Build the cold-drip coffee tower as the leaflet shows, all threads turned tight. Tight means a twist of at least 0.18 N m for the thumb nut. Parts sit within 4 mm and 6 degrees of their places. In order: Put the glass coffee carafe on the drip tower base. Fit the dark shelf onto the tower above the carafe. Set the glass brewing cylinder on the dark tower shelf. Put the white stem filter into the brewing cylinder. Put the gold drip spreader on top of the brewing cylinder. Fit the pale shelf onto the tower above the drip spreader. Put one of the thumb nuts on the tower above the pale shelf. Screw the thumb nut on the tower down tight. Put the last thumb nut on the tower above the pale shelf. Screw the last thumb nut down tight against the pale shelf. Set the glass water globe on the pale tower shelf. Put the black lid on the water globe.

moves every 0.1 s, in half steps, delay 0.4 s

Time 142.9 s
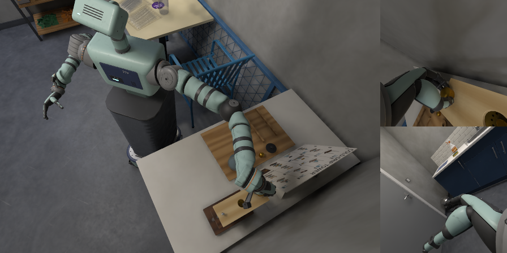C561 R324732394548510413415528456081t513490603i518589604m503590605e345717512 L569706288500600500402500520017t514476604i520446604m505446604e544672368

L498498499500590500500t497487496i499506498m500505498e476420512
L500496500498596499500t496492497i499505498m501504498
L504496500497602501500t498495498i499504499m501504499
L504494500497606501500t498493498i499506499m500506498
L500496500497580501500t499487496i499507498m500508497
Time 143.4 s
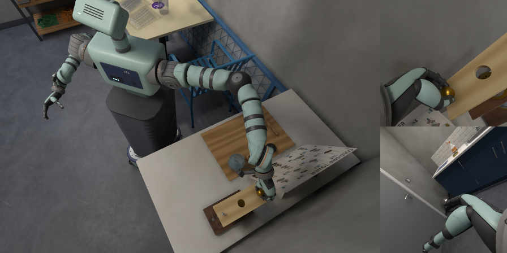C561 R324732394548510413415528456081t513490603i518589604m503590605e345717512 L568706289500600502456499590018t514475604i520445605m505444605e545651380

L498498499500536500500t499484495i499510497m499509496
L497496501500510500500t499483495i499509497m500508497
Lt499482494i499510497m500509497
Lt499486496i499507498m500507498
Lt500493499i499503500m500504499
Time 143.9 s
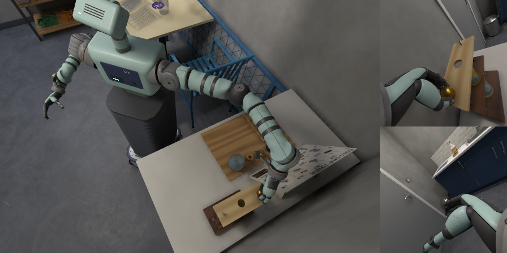C561 R325732394548510413414527456081t513490603i518589604m503590605e345717512 L569706288500600501528499596018t513477604i520445605m505446604e547667375

L500498500500504500500t501500500i499500500m499500500
L502496501500476500500t501501500i500499500m500499500
L500496500501430498500t501502500i500498500m500498500
L497498503501404498500
L494498504500398500500
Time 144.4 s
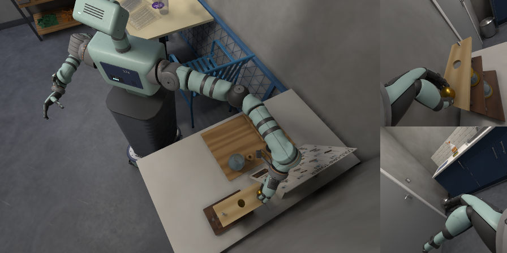C561 R324732394548510413414528456081t513490603i518589604m503590605e345717512 L569706288500600500530500595020t512477604i520445605m505445605e547668375

L493498501500402500500i500500499
L498500499500404500500m500500499e521568491
L506498500498402499500e524612473
L502496496496398498500
L498498499499394497500t500497500i499501501m500502501
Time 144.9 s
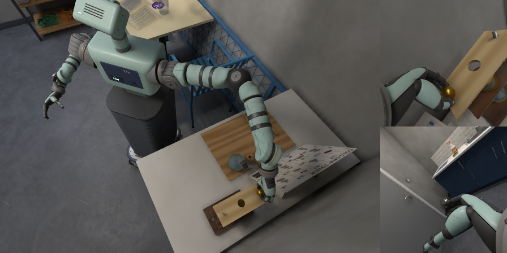C561 R324732394548510413414528456081t513490603i518589604m503590605e346717512 L568706289500600502451498587024t513479604i520442605m505442605e545651380

L493496497501394498500t500500501i499502501
L491494496503406499500t502499500m500502501
L491496496503446497500t502493499i500501500m500501500
L494498500503494499500t502483495i500504498m500505497
L500498504502548501500t503474491i499511497m500511495
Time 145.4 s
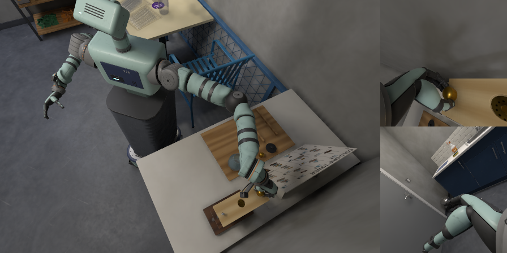C561 R325732394548510413414527456081t513490603i518589604m503590605e346717512 L570706289499600499400499507025t511481605i520443605m505444605e542674365

L502498505500590500500t502480494i499508498m500511496
L501496507500606500500t501481494
L502496505501606503500t500478493i499508498
L501496503501598503500t497479493
L497498501499588502500t496482494i499508498m499508497e482392534
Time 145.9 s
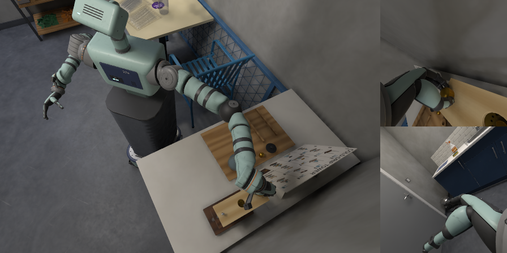C561 R324732394548510413415528456081t513490603i518589604m503590605e345717512 L569706288500600500402500518018t515477604i520446605m506446604e543673367

L497496501500590500500t495486495i499506498m499506498
L502494501498596499500t495490497i499505499m500506498
L504494500497600501500t496493498i499504499m500506498
L504492500497604501500t496493498
L502496501497584501500t498496499i500502499m500503499
